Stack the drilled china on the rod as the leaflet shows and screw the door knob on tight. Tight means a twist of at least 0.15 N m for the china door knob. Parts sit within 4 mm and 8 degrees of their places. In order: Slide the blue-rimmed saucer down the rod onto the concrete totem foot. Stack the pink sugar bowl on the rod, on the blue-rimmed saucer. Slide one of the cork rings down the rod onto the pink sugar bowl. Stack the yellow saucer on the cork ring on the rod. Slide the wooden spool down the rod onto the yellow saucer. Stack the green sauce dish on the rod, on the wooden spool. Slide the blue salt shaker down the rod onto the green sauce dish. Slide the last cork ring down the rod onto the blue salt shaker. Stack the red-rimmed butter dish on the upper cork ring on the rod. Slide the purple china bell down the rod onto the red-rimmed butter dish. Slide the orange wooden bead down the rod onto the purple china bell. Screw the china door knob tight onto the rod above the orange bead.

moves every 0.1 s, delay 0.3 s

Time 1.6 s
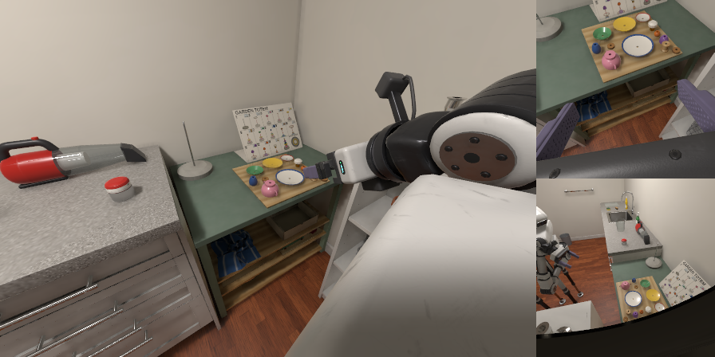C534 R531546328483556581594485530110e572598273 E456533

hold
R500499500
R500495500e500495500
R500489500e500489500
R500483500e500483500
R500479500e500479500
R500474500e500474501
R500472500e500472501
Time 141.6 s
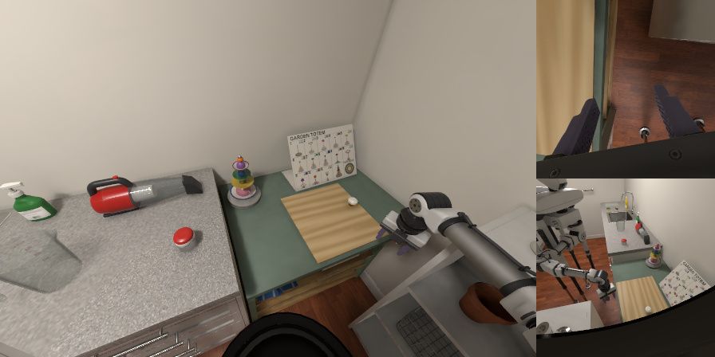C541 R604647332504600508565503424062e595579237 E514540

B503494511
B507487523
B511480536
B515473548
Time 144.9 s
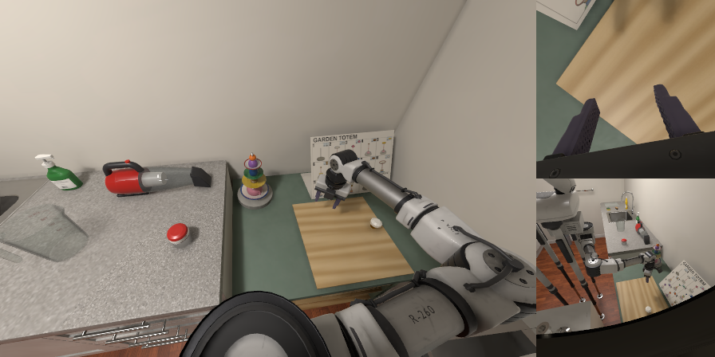C545 R539646370500600509594503467062e578577283 E484545

hold
hold
hold
hold
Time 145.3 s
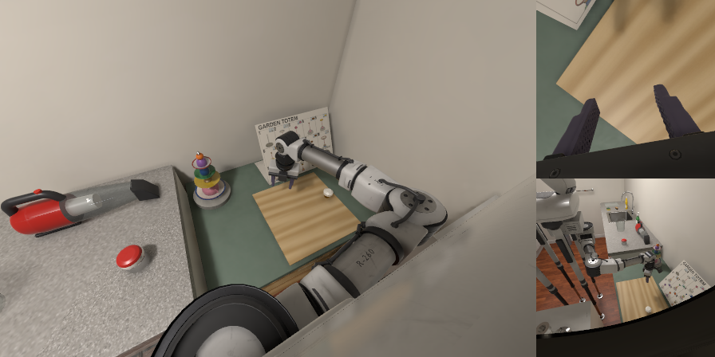C547 R512645375498600509599503485062e566576296 E473546

hold
R511502501499502500500
R524504503499504500500
R539507505498506500500
R548509507498507500500e507503489
R554511507497508500500e506504491
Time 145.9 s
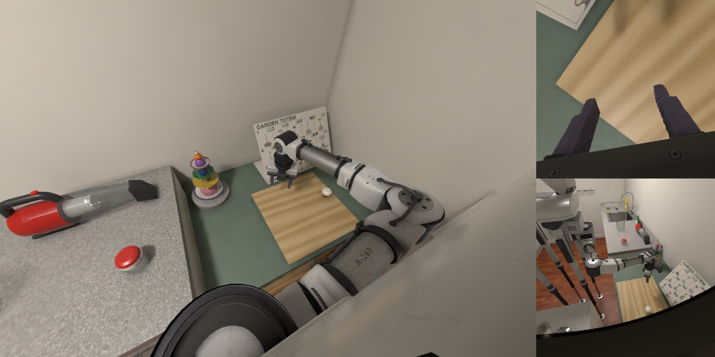C547 R512645375499600509599503485062e566577296 E473546

R555510507497508499500e504504493
R556511507497509499500e503505496
R556511508498509499500e501506498
R555509508498508499500e499507502
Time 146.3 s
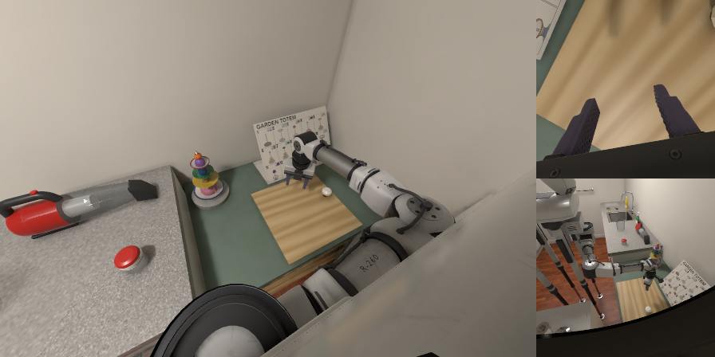C547 R533649378499600505596502474062e569580292 E473546

R551509507498507499500e497506505
R539507505498506500500
R527505503499505500500
R514503502
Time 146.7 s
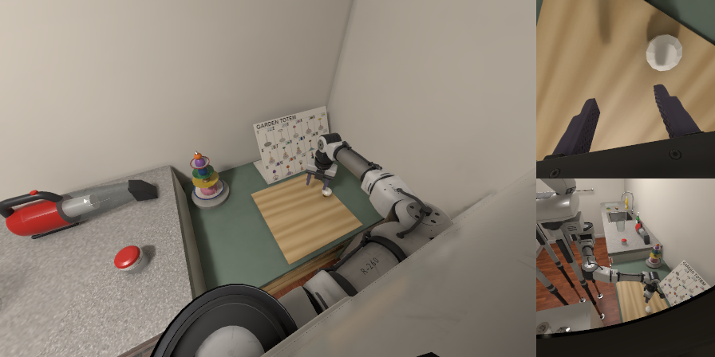C547 R556653382501600501593500462062e569582292 E473546

R505501501
hold
hold
R500507500
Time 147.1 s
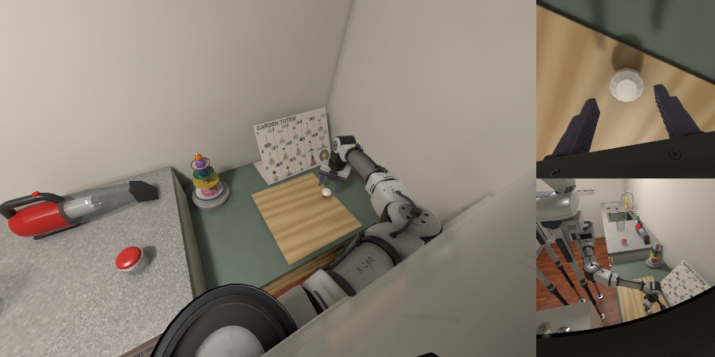C547 R566656383500600499590500457062e568584293 E473546

R500513500
R500518500
R500518501
R500518500
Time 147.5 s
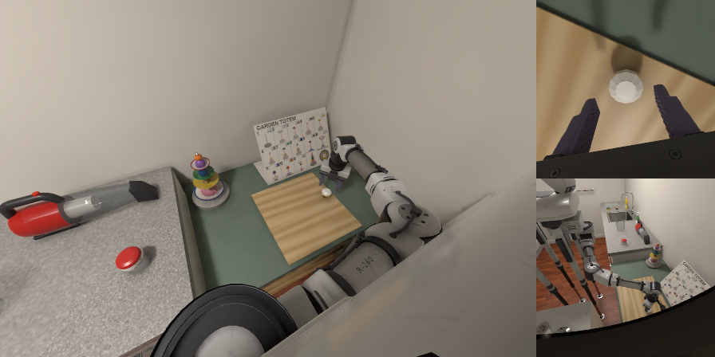C547 R566657383501600500590499457062e568585293 E473546

R500515500500500499460
R500510500500500499460
R500505500500500500460
hold
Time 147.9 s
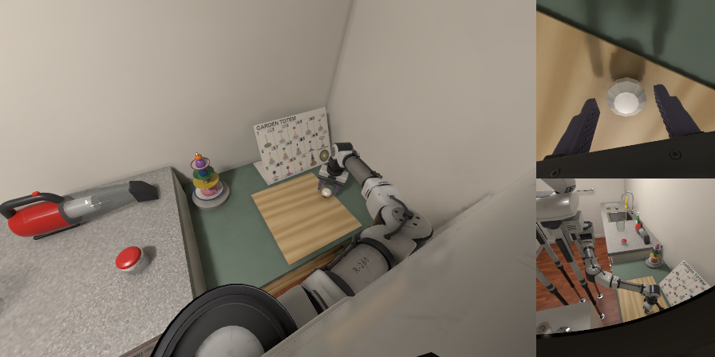C547 R566665383500600500590499457062e567590294 E473546

hold
R500500500500500500460
R500500500500500500490
R500500500500500500490
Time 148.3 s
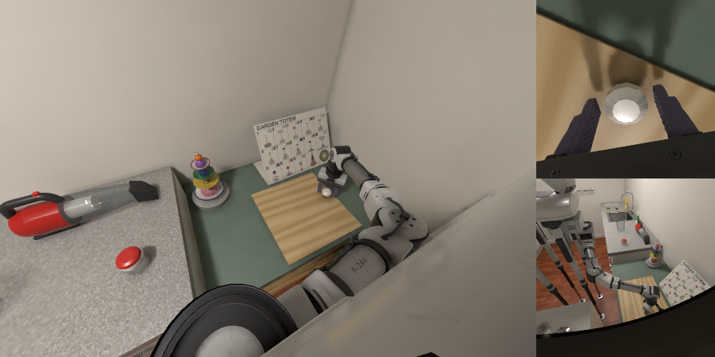C547 R566667383501600500590499457045e567591294 E473546

R500500500500500500490
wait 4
R500491500
R499481500
R494471500500498500500
R485466500500496500500
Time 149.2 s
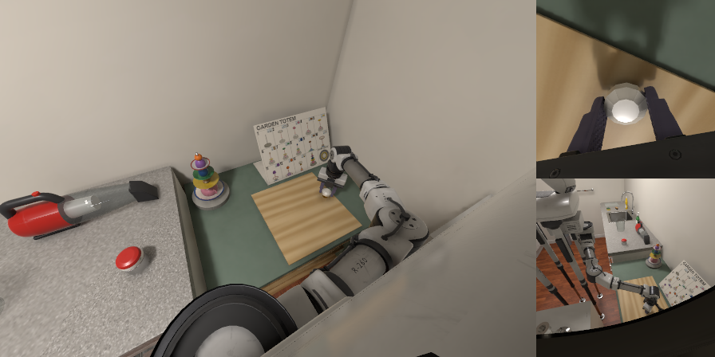C547 R566666383501600500590499457042e567590294 E473546

R470467501499493500500
R457473500499490500500
R450477501500489500500e497487507
R450478500500488500500e495487508
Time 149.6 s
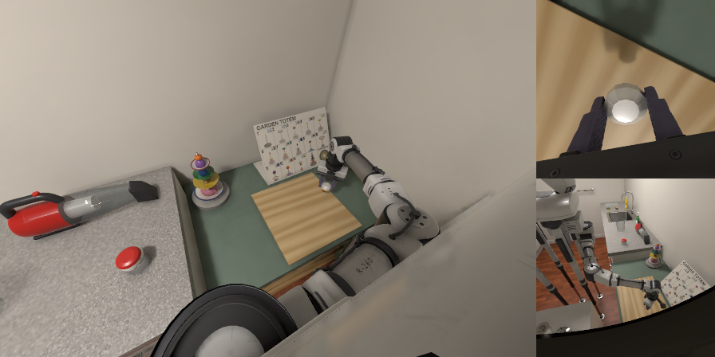C547 R562655383501600500592499460042e568586293 E473546

R449478500500488501500e493486510
R449477500500488501500
R449478501500488500500
R450478501499488500500
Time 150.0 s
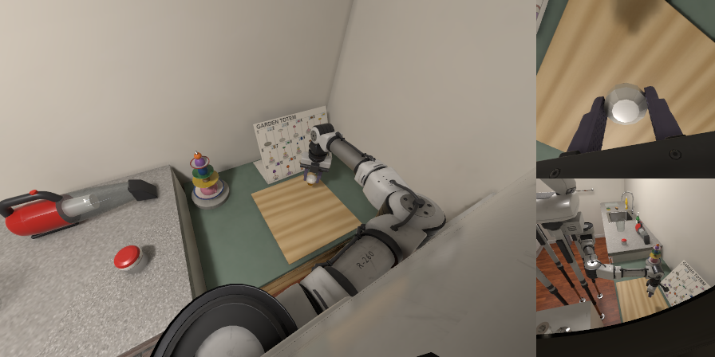C547 R542643383502600500597498476042e567578295 E473546

R449478500499488500500e486488516
R449478500500488501500e484487518
R449478500500488501500e482489519
R450479501500489500500e481490518
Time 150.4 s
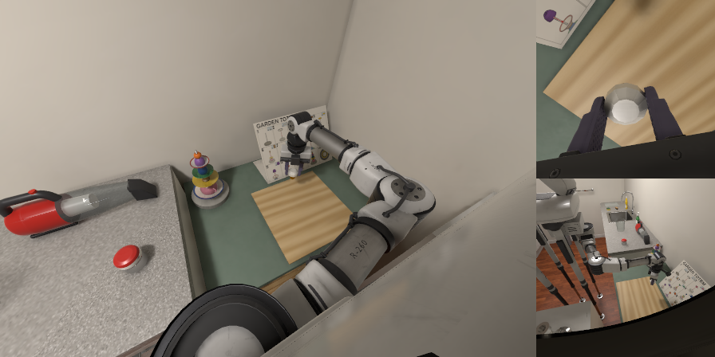C547 R521634383502600499600498493042e563573301 E473546

R450478501500489500500e478489520
R449477500500488500500e476488520
R449477500500488500500e474489520
R450478500500488500500e472490520
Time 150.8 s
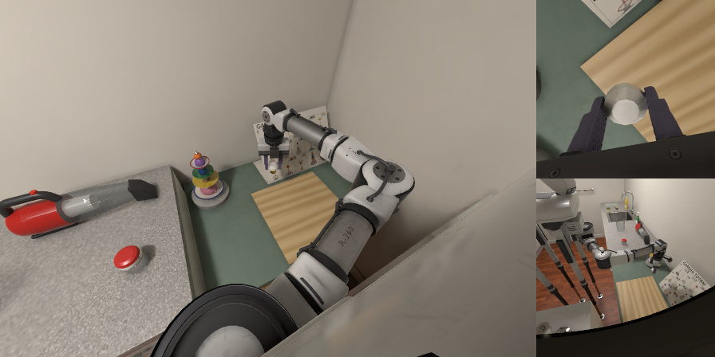C547 R497625382502600500599499511042e553568310 E473546

R450478501500488500500e469490520
R449478500500488500500e467489519
R449478500500488500500e465489518
R449478500500488501500e464490517
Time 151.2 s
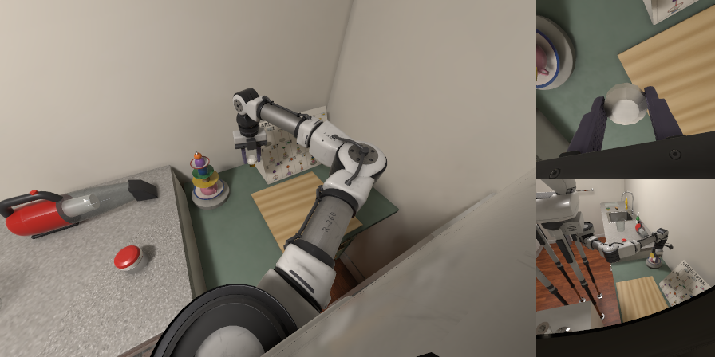C547 R479617382501600500596499527042e544565317 E473546

R450478501500488501500e462491516
R450478501500489500500e460491514
R451479500500489500500e459491512
R455481500500489500500e461491509
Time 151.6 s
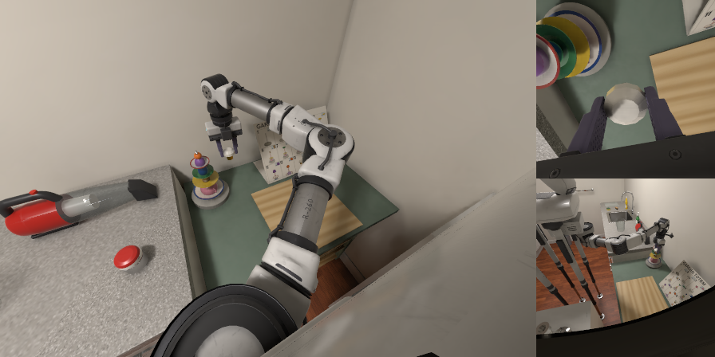C547 R455606381501600500589499545042e526559325 E473546

R465485500501492500500
R476489500501495500500
R488494500500497501500
hold
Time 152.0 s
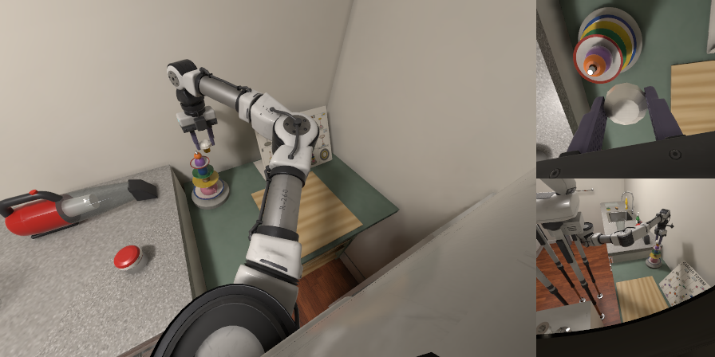C547 R437598381502600500582499557042e510556329 E473546

R500500500500500500500
hold
R498500501
R492501503
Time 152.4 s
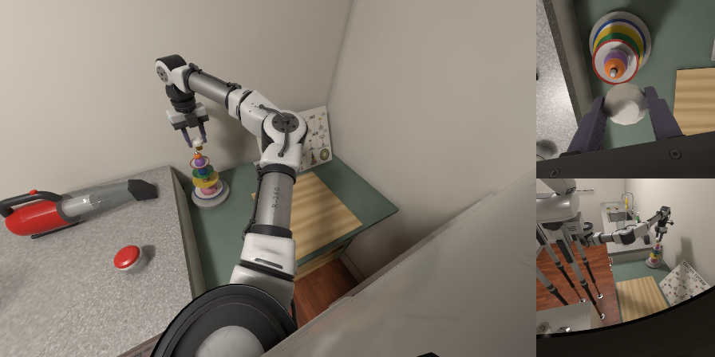C547 R434597381501600500581499559042e507556330 E473546

R486503505
R487507505
R491510504
R497510502
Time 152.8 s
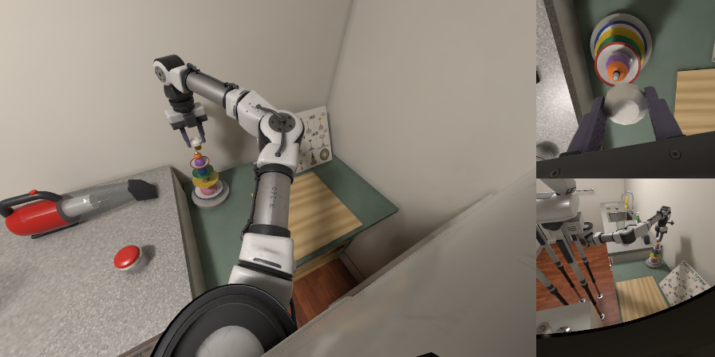C547 R432597381501600500581499559042e505556330 E473546

R499508500
R500506500
R500505500
R500505500
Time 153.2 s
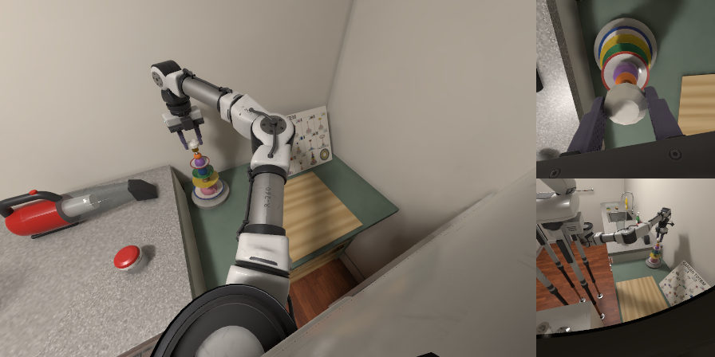C547 R429601383501600500581499559042e502558331 E473546

R500505500
Re501498499
hold
hold
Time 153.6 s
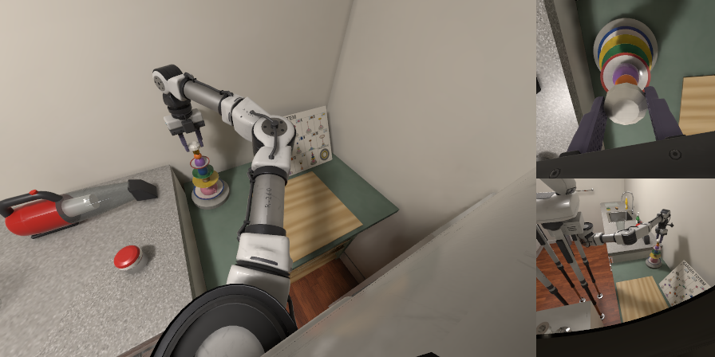C547 R429603383501600500581499559042e502559331 E473546

hold
R500502500500523500500
R500502500500546500500e501497499
R500502500500558500500
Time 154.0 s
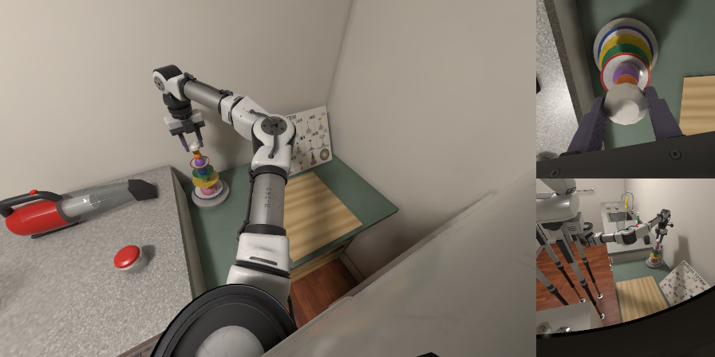C547 R429603383501600500581499559042e502559331 E473546

R500502500500559500500e500494499
R500502500500559500500
R500502500500559500500e501493498
R500502500500559500500
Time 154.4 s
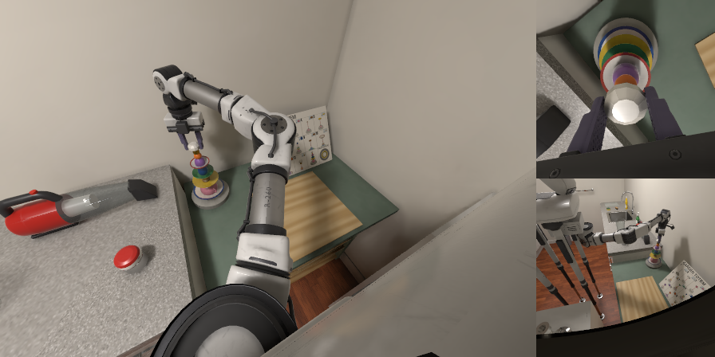C547 R429603383501600500600499491042e502557331 E473546

R500502500500559500500e499491498
R500502500500558500500
R500502500500558500500e499492498
R499502501500559500500
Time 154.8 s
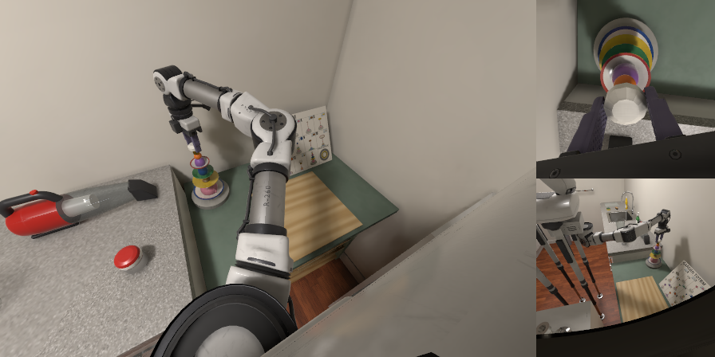C547 R429603383501600500560500420042e502554330 E473546

R499502501500559500500e498492498
R499502501500559500500
R499502501500559500500e497491497
R499501501500559500500
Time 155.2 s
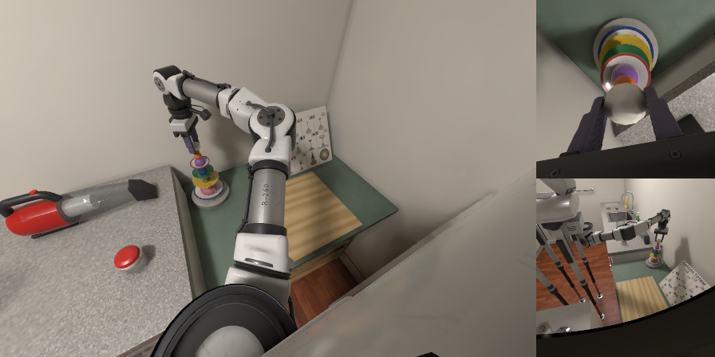C547 R429604383501600500481501402042e502551329 E473546

R500501501500558500500e499501501
R500501501500558500500
R500501501500559500500
R499501501500559500500e499502501
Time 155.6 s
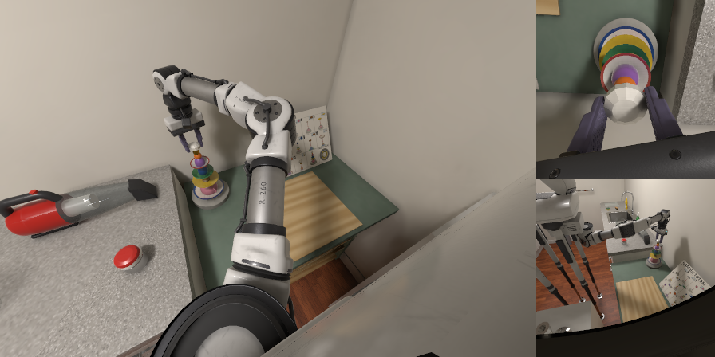C547 R429603383501600501415501448042e501549329 E473546

R500501501500559500500
R500501501500559500500
R500501501500559500500
R500501501500558500500e500502500
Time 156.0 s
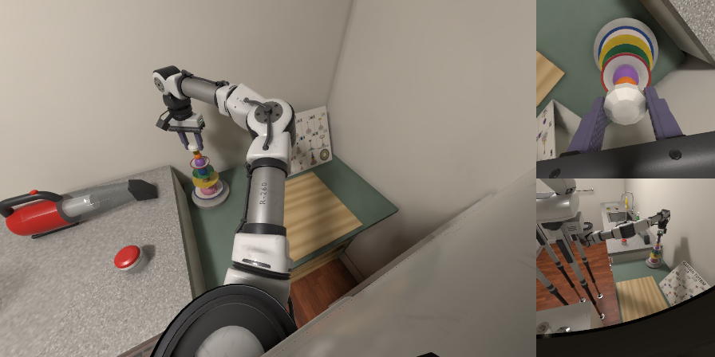C547 R429604383501600500402501518042e501550329 E473546

R500501501500558500500
R500501501500559500500e499495498
R500501501500555500500
R500501501500535500500
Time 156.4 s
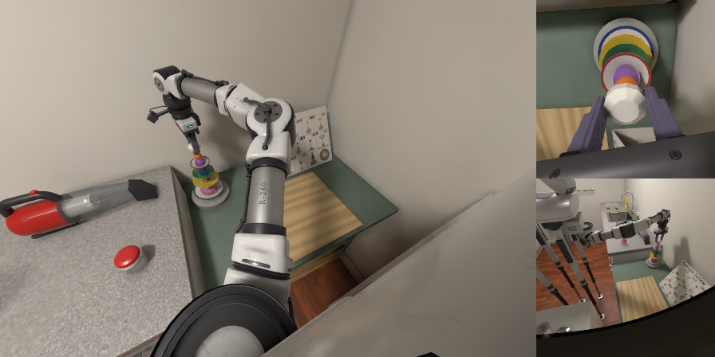C547 R429603383501600500456500590042e501549329 E473546

R500501501500514500500
hold
hold
R500501501500500500512
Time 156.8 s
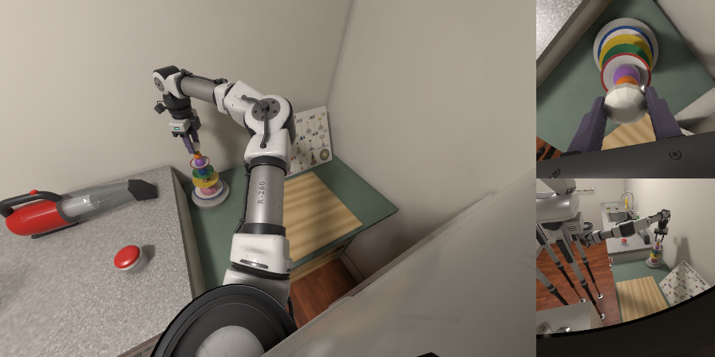C547 R429604383501600500508500600042e501548328 E473546

hold
hold
hold
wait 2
R500500499500496500500
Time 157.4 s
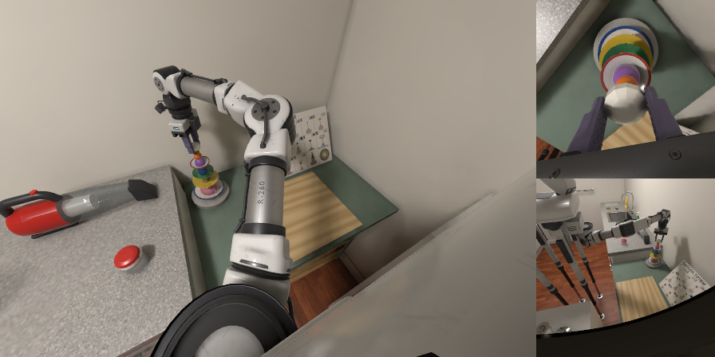C547 R429604383501600500508500600054e501548328 E473546

R500500499500477500500e501501500
R500500500500457500500
R500500500500446500500e502507502
R500500500500444500500
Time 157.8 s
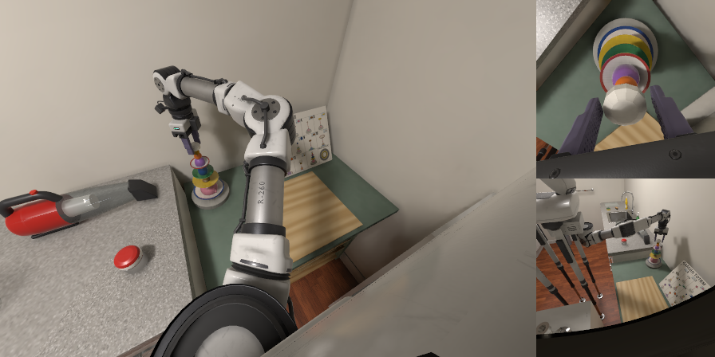C547 R429604383501600500496500600054e501548328 E473546

R500500500500443500500e502507502
R500500500500443500500
R500500500500444500500e501506502
R500500500500444500500
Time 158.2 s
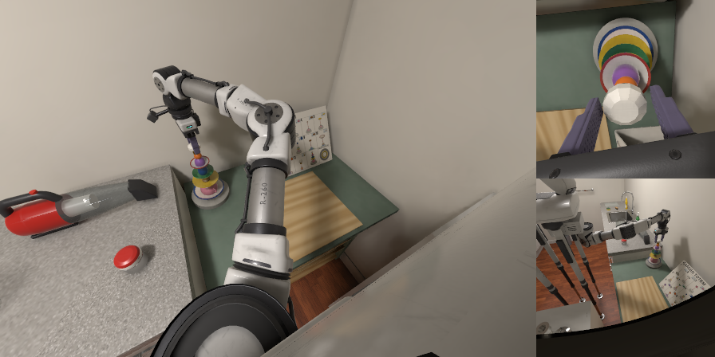C547 R429604383501600500434500575054e501550329 E473546

R500500500500443500500e501507502
R500500500500443500500
R500500500500444500500e500505502
R500501500500444500500
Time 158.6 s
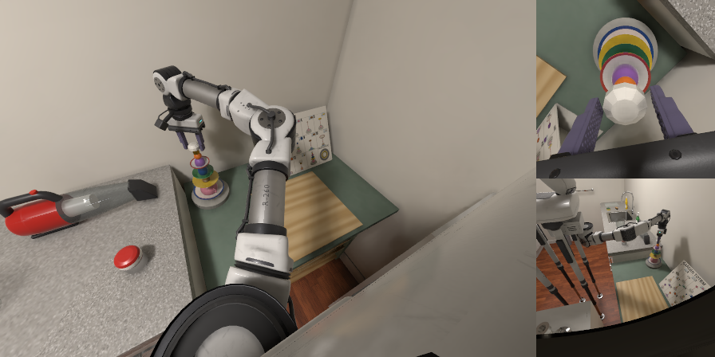C547 R429604383501600501400501504054e502553330 E473546

R500500500500444500500e500504501
R500500500500444500500
R500500500500443500500e500505501
R500501500500443500500
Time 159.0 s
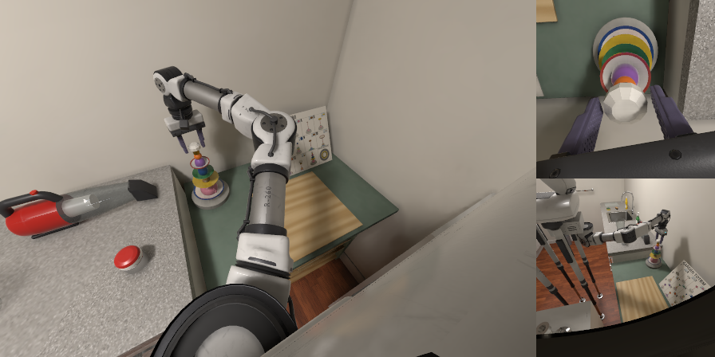C547 R429604383501600500428501431054e502557331 E473546

R500500500500444500500e499504501
R500500500500444500500
R500500500500443500500e499503501
R500500500500443500500
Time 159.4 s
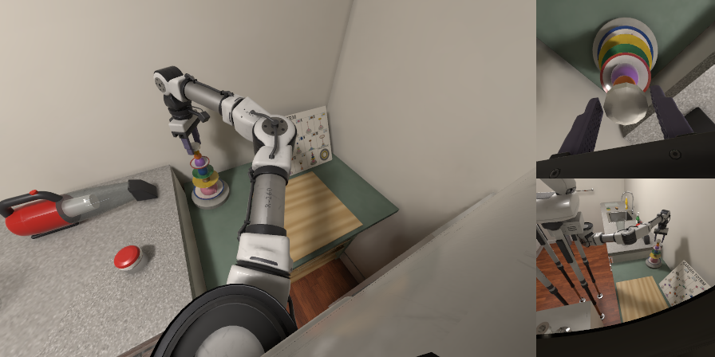C547 R429604383501600500510500401054e502559331 E473546

R500500500501444500500e500503501
R500500500501444500500
R500500500500444500500e499503501
R500500500500444500500
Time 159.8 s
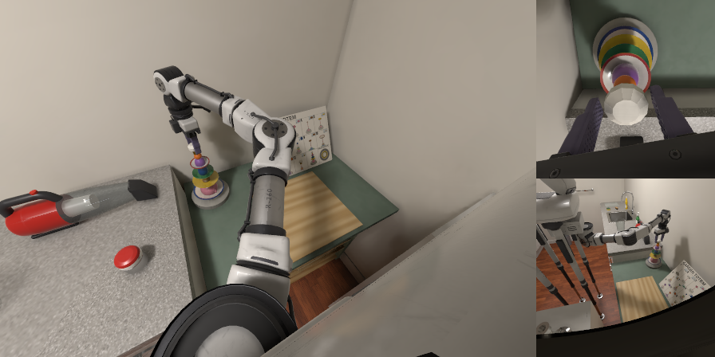C547 R429604383501600500572499431054e502561332 E473546

R500500500500443500500e501503500
R500500500500447500500
R500500500500466500500
hold
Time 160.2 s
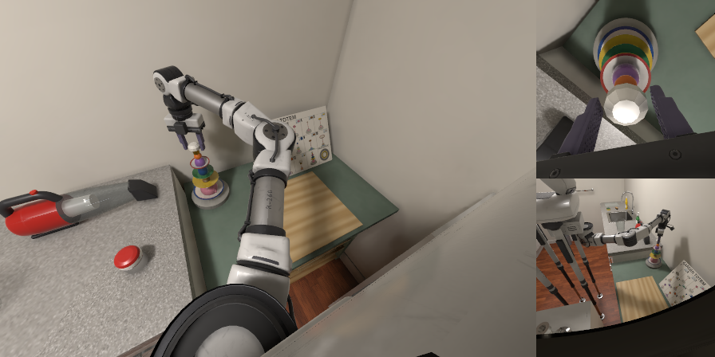C547 R429604383501600500599499514054e502563332 E473546

R500500500500498500500
R500500500500500500460
R500500500500500500460
R500500500500500500460
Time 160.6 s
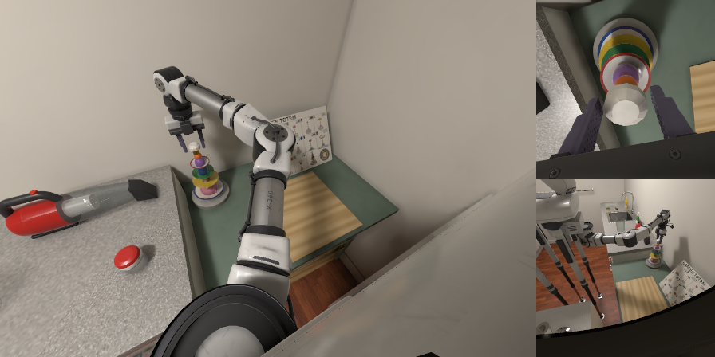C547 R429604383501600500590499543054e502564332 E473546

R500500500500500500460
R500500500500500500490
R500500500500500500490
R500500500500504500490
R500500500500523500500e500495499
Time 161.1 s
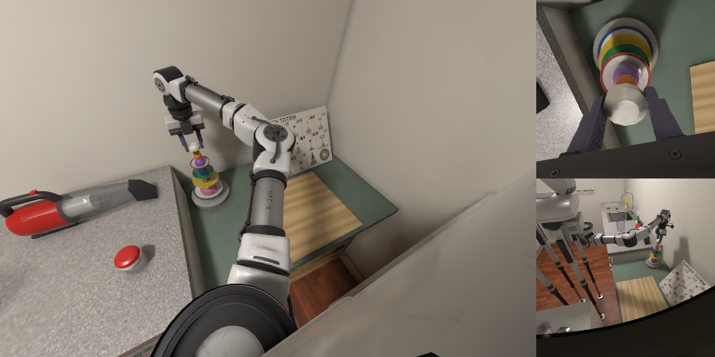C547 R429604383501600500590499543042e502564332 E473546

R500500500500544500500
R500500500500556500500e501496499
R500500500500558500500
R500500500500558500500e501496499
R500500500500558500500
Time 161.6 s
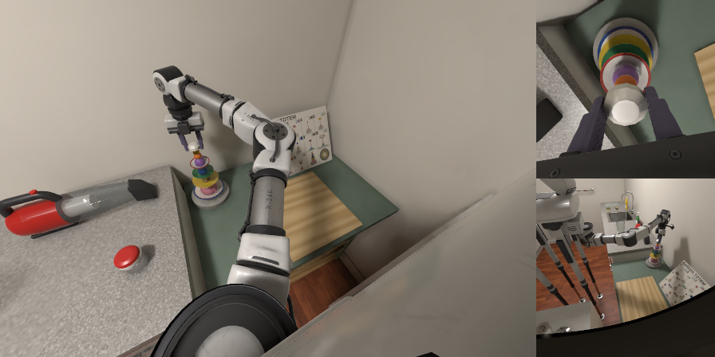C547 R429604383501600500600499503042e502562332 E473546

R500500500500559500500e500493499
R500500500500559500500
R500500500500558500500e500495499
R500500501500558500500
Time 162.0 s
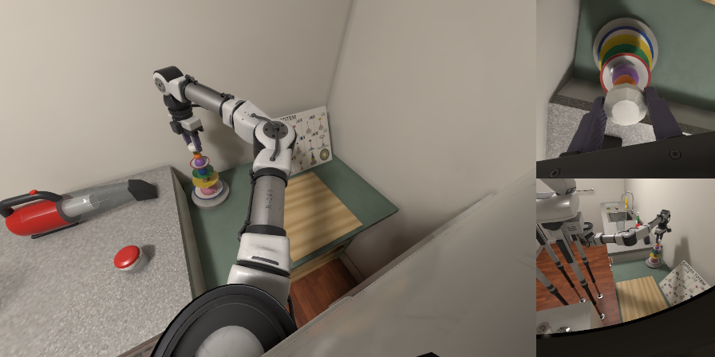C547 R429604383501600500577499436042e502561332 E473546

R500500501500559500500e500493498
R500500501500559500500
R500500501500558500500e500493498
R500500501500558500500
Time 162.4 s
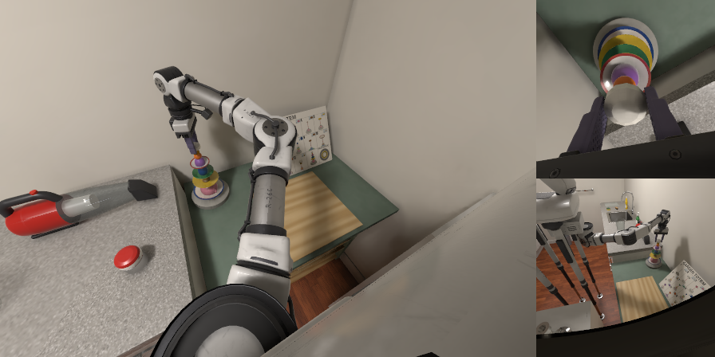C547 R429604383501600500494500400042e503559331 E473546

R500499501500559500500e498493499
R500499501500559500500
R500499501500558500500e498492498
R500499501500558500500
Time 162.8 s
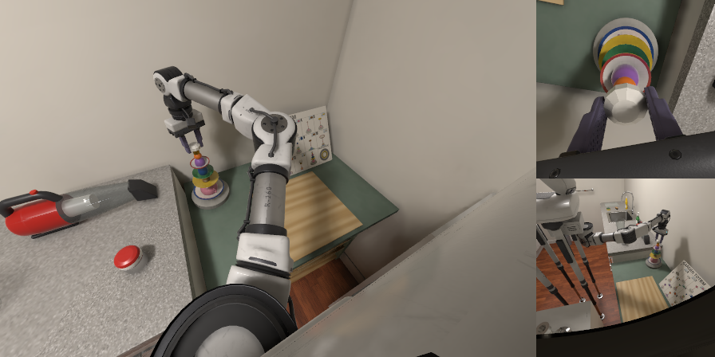C547 R429604383501600501422501437042e502556331 E473546

R500499501500559500500e498491498
R500499501500559500500
R500499501500558500500e498490497
R500499501500558500500
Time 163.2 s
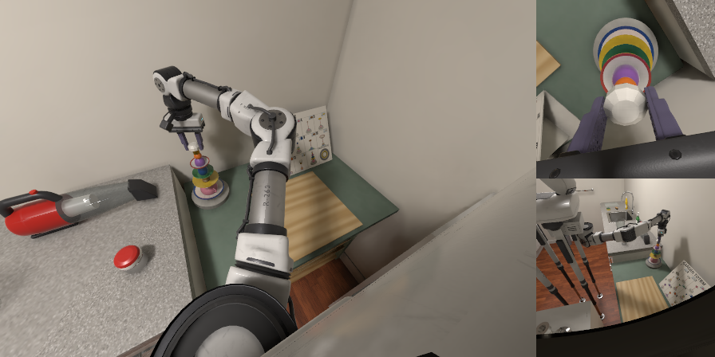C547 R429604383501600500401501515042e502553330 E473546

R500499501500558500500e498491497
R500499501500559500500
R500499501500559500500e497490497
R500499501500555500500
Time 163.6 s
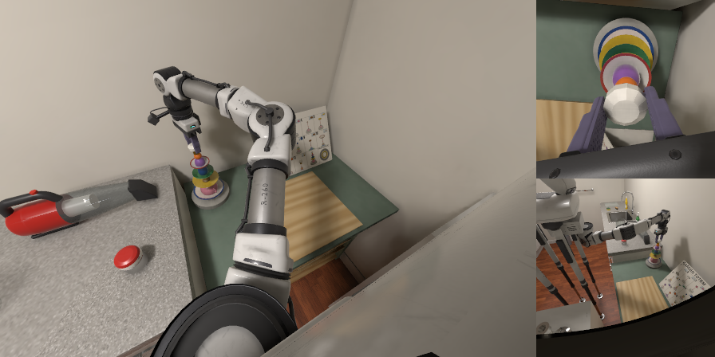C547 R429604383501600500436500577042e502551329 E473546

R500499501500535500500
R500499501500514500500
hold
hold
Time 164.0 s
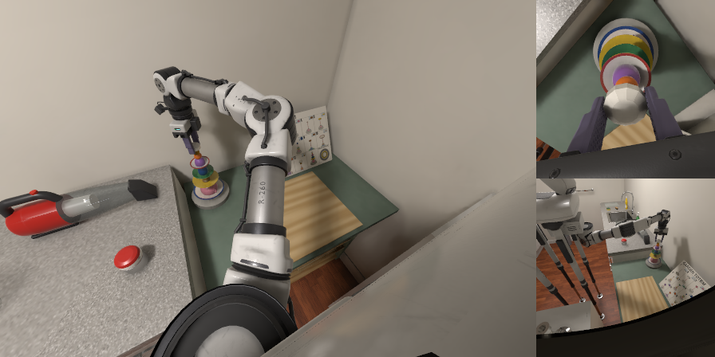C547 R429604383501600500513500599042e501548328 E473546

R500499501500499500512
hold
hold
hold
R500500499500496500500
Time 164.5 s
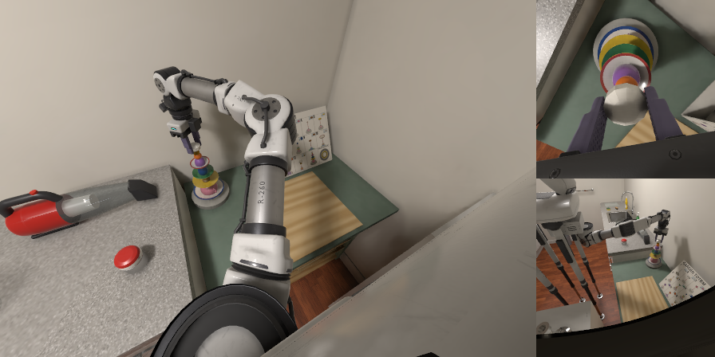C547 R429604383501600500525500597042e501547328 E473546

R500500499500477500500e501501500
R500500500500456500500
R500500500500445500500e501508503
R500500500500443500500
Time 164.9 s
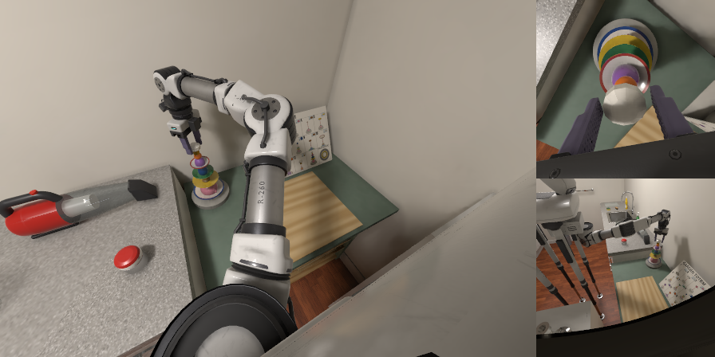C547 R429604383501600500520499598054e501547328 E473546

R500500500500442500500e501507502
R500500500500442500500
R500500500500443500500e500507503
R500500500500443500500
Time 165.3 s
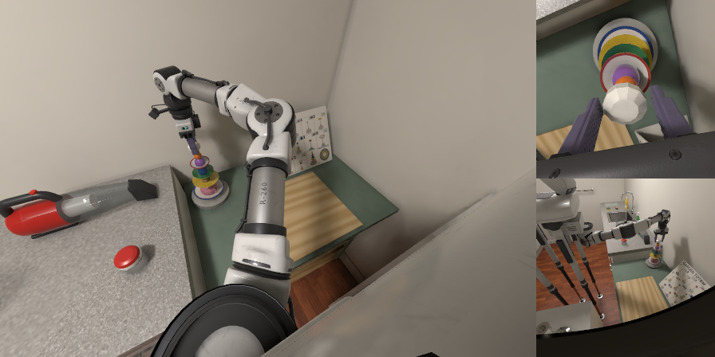C547 R429604383501600500455500589054e502550329 E473546

R500500500500442500500e500506502
R500501500500442500500
R500500500500442500500e499505502
R500500500500443500500
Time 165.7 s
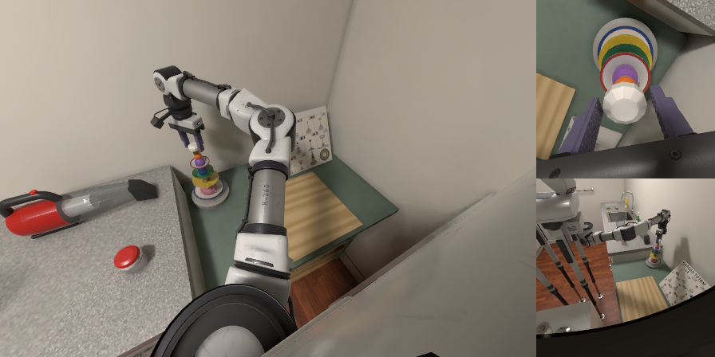C547 R429604383501600500402501518054e502554330 E473546

R500500500500443500500e500505501
R500500500500442500500
R500500500500442500500e500505501
R500500500500442500500
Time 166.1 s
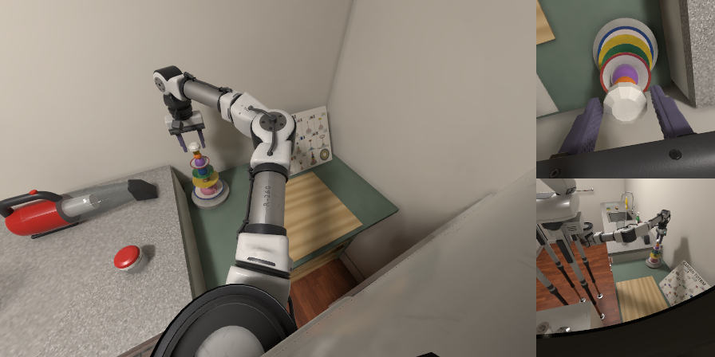C547 R429604383501600500414501449054e502556331 E473546

R500500500500443500500e500504501
R500500500500443500500
R500500500500442500500e499503501
R500501500500442500500
